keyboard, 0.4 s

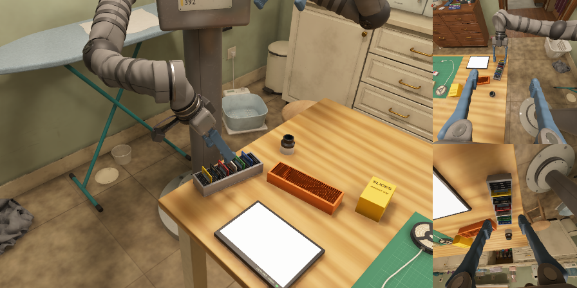R 4 556 684, 41 88 24, -56 4 83, 64. L 157 274 925, -51 63 -59, -62 20 76, 124. Camera 669, 0 62 78, 100 1 0

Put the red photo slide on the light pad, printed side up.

R> d2 f15 s3
